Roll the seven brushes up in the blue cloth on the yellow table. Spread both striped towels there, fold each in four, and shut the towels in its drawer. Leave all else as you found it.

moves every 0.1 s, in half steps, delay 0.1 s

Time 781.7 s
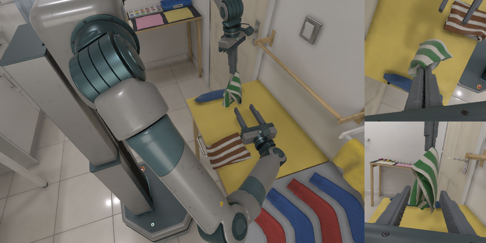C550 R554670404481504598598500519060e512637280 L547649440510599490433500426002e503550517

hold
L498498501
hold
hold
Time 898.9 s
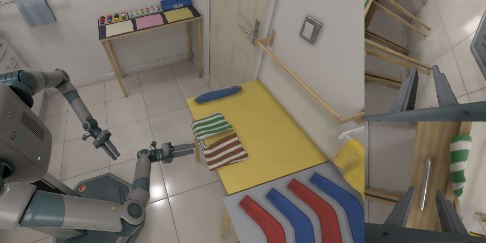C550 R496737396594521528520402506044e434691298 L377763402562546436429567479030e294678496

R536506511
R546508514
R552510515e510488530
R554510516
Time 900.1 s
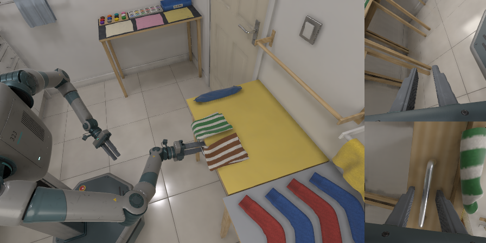C550 R510740400594521528520402506030e435689306 L377763402562546436429567479030e294678496

hold
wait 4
R494496498
R487496496
R475496493
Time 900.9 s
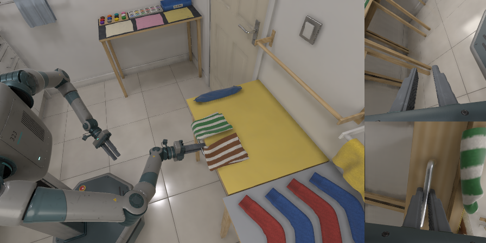C550 R510740400594521528520402506012e435689306 L377763402562546436429567479030e294678496

R465496490
R456496487
R450496485
R446496484
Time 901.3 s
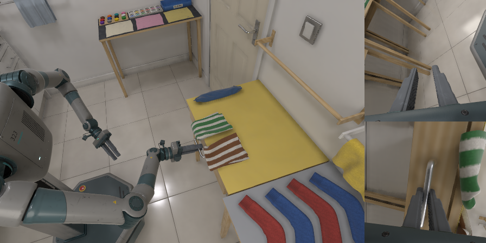C550 R506740399594521528520402506012e435690304 L377763402562546436429567479030e294678496

R444496484
R441498482
R439498480
R435498479
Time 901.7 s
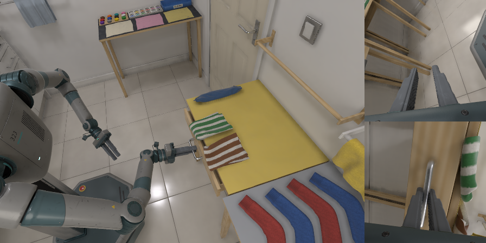C550 R497740397594521528521402506012e433693300 L377763402562546436429567479030e294678496

R433498478501498498500
R433498478
R432498478
R433498478
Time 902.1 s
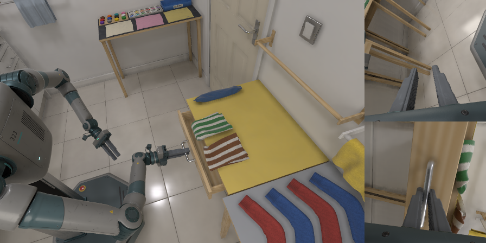C550 R487740394594521528520402506012e430696296 L377763402562546436429567479030e294678496

R433498478
R435498479
R437498479
R439498480
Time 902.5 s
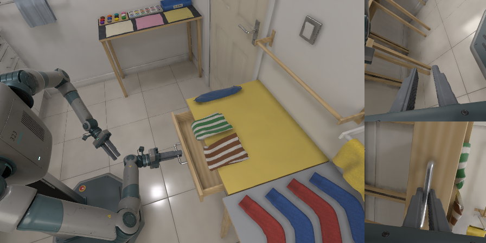C550 R477740391594521528520402506012e426699292 L377763402562546436429567479030e294678496

R443498481
R449498483
R453498484
R458498486
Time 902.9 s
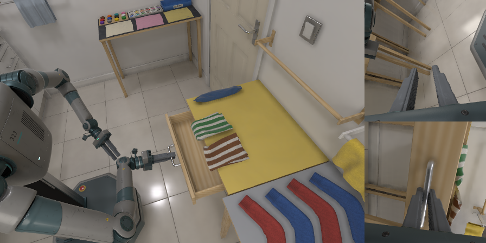C550 R468740388594521528520402506012e423702290 L377763402562546436429567479030e294678496

R462498487
R472498490
hold
hold
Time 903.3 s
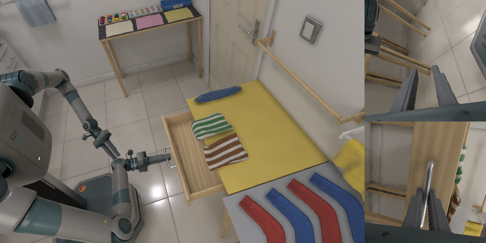C550 R463740386594521528520402506012e420704288 L377763402562546436429567479030e294678496

R497498495
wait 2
R497498495
R492498493
R488498492
R486498492
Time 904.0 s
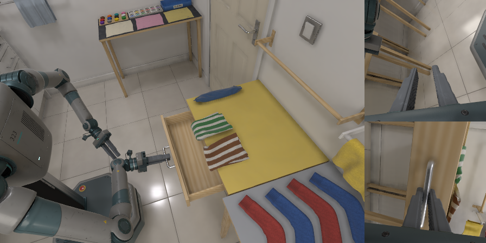C550 R462740386594521528520402506012e420704288 L377763402562546436429567479030e294678496

R484498491
R484498491
R484498491
R486498492
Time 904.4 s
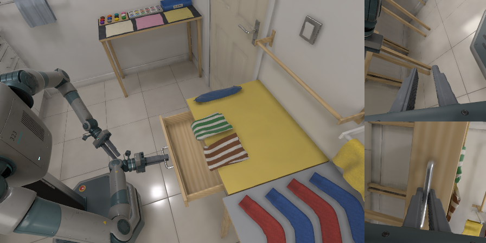C550 R460740386594521528520402506012e419705287 L377763402562546436429567479030e294678496

R486498492
R486498492
R484498491
R484498491e498500499
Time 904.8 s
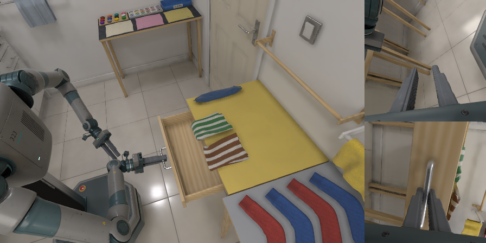C550 R457740385594521528520402506012e418706287 L377763402562546436429567479030e294678496

R484498491e498500499
R484498491e498500499
R486498492
R486498492
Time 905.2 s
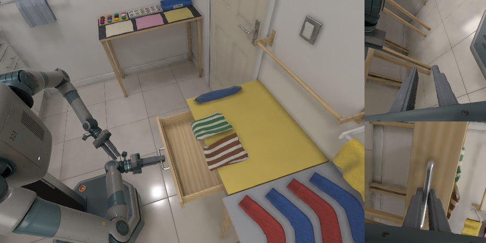C550 R455740384594521528520402506012e417706287 L377763402562546436429567479030e294678496

R484498491
R484498491
R484498491
R484498491
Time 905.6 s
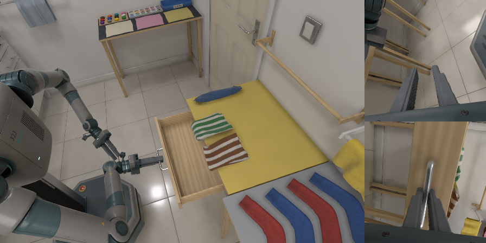C550 R452740383594521528520402506012e416707286 L377763402562546436429567479030e294678496

R484498491
R484498491
R486498492
R486498492
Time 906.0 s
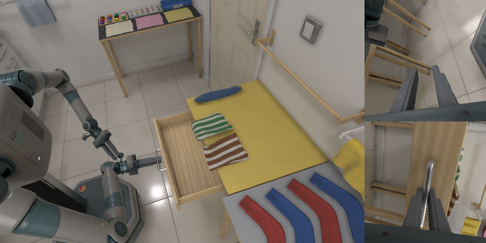C550 R450740383594521528520402506012e415708286 L377763402562546436429567479030e294678496

R486498492
R484498491
R484498491
R484498491
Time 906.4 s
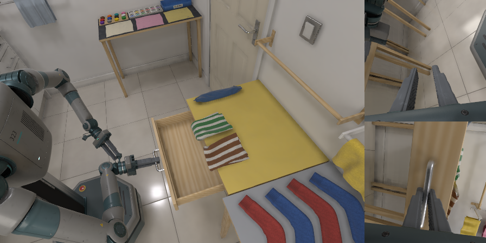C550 R447740382594521528520402506012e413709285 L377763402562546436429567479030e294678496

R484498491
R484498491e498500499
R486498492
R486498492
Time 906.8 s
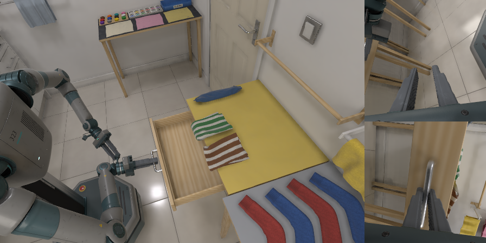C550 R445740381594521528520402506012e413709285 L377763402562546436429567479030e294678496

R486498492
R484498491
R484498491
R484498491
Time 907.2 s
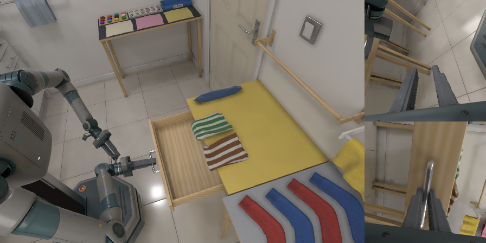C550 R443740381594521528520402506012e412709285 L377763402562546436429567479030e294678496

R484498491
R484498491
R484498491
R486500492
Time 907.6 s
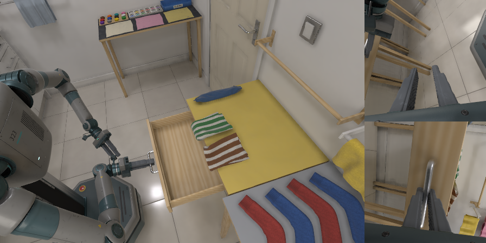C550 R440740380594521528520402506012e410710284 L377763402562546436429567479030e294678496

R486500490
R486498490
R486498490
hold
